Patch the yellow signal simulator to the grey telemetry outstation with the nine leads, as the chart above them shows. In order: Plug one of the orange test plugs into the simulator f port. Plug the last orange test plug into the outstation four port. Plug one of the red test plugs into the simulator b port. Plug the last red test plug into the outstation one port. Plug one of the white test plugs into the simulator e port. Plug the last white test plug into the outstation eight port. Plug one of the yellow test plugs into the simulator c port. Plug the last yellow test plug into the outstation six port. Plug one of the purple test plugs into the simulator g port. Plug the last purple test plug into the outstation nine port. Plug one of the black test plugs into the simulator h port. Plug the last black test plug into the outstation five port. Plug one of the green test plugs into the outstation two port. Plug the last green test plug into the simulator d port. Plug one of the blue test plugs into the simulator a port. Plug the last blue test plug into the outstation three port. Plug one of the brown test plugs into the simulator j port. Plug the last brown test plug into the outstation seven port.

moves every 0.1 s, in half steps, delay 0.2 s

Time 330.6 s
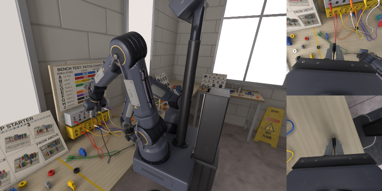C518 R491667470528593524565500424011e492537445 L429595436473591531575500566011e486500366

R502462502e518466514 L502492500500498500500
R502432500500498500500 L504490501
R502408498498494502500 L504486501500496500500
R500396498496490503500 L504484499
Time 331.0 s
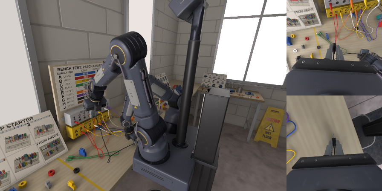C518 R491662470528593524565500424011e496530446 L428594436473591531574500567011e486500365

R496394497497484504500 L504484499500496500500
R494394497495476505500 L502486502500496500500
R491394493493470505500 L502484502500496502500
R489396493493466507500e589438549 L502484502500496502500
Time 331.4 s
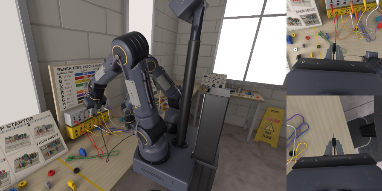C518 R490639469523594524573500431011e514512451 L429591436472591530572499569011e487500364

R491396493491466507500 L502484500500496500500
R491394493489466506500 L502484500500496500500
R489396491490464503500 L502484500500496500500
R489400495490464503500 L503486504500496500500
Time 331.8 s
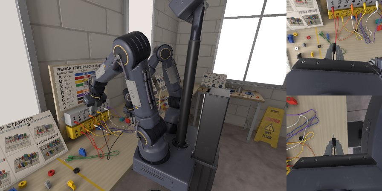C518 R487616467512597522587500452011e534500463 L428588436471591529570500571011e489500363

R488404504492466503500 L504486512500496502500
R489416526496466501500 L505488526502496502500
R489432554500464500500 L508492545504494503500
R488454578506464499500 L508496561505494505500
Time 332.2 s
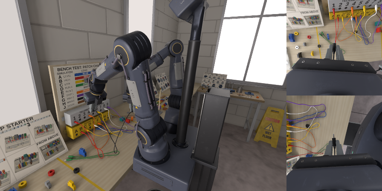C518 R484594468504598518597500477011e548496474 L429585438469591529568500573011e488500364

R488468596510464501500 L510496573505496507500
R489478602512466500500 L510496579507496507500
R487484601510466501500 L510496579507494507500
R487486599510466501500 L510496575505494507500
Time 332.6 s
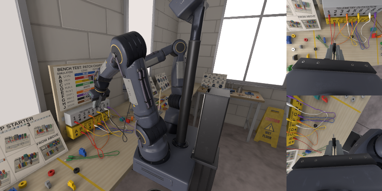C518 R481585489498597523600500507011e554496482 L430585455464588531565500576011e483500373

R487488601512464502500 L510498577505496507500
R487488601513464504500 L510498577507496507500
R487486599511464505500 L510498577507494509500
R487486599511464505500 L508496578507494509500
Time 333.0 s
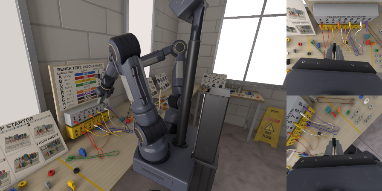C518 R478582511490595529594500533011e556497487 L432584472458585533562500579011e480500386

R485486599511464505500 L508496578507494507500
R484486597509466507500 L508498576505494507500
R484486595509466507500 L510498575505496507500
R484486595509464507500 L510506575505496507500
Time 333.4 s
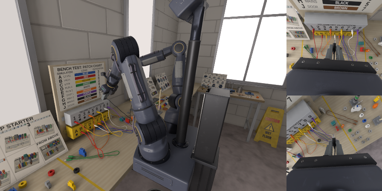C518 R474579533478592531582500557011e557498492 L433584489451580534557500582011e480502401

R484486593509464507500 L508520574505496509500
R485486589509468509500 L507540570505496507500
R489484582507470509500 L509564565505496507500
R490486564505474505500 L505582552505496505500
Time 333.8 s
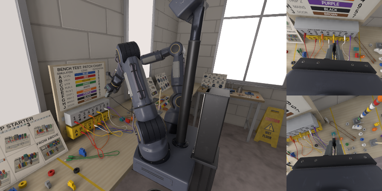C518 R471577552467589530567500574011e554500497 L435587504446577535555500583011e483507418

R493490539504482503500 L501594536504498503500
R496492519504490503500 L495600521
R499496506502496502500 L495602509502500502500
R500498502 L493604505
